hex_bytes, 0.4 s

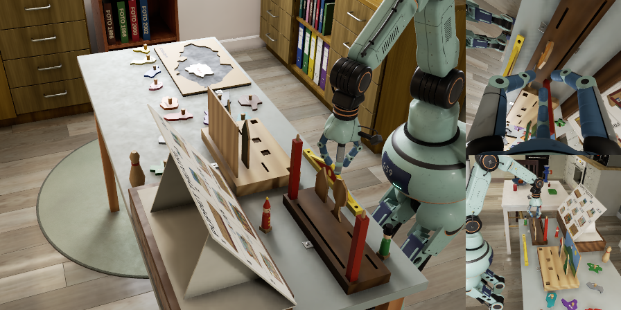R 273 823 1128, 0 100 2, -94 0 -35, 30, tips 0 -23 146, 20 11 146, -20 11 146. Base. Camera 1878, 0 58 82, 100 -1 0

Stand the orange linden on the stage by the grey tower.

8E181A83A800800800C9A800800800800800800800800800800800800
